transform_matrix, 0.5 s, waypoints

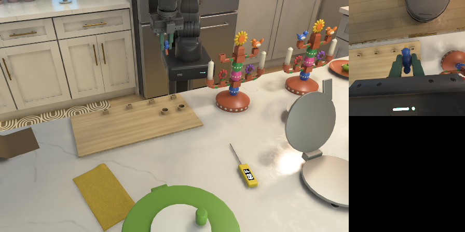R 503 -195 1154, -16 -3 -99, -16 99 -1, 20. Base. Camera 1571 -359 1613, -79 15 -59, 18 98 0
matrix: -0.974 -0.158 -0.160 0.503 -0.155 0.987 -0.032 -0.195 0.163 -0.007 -0.987 1.154; gripper: 0.020
base: 0.000 0.000 0.000

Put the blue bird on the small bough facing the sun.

matrix: -0.752 0.608 -0.254 0.510 0.578 0.794 0.190 -0.095 0.317 -0.003 -0.948 1.192; gripper: 0.000
